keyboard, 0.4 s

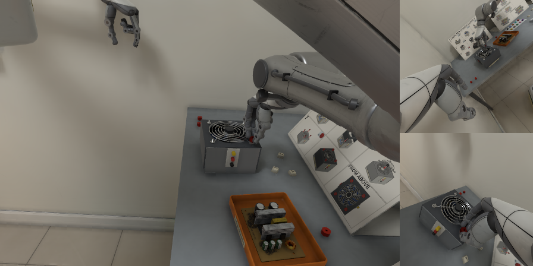R 163 328 564, -2 100 2, -27 -3 96, 10, tips 16 37 134, 25 64 135, 7 62 135, -11 45 61. L -225 166 831, 0 100 0, -100 0 9, 31, tips 13 -18 134, 16 -84 136, 7 -47 80, -11 -43 71. Base. Camera 438, 3 50 86, 100 -7 0

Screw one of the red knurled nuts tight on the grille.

R> d1 e47 x10 thumb 0 1 0 ring 0 1 -1 L> x1
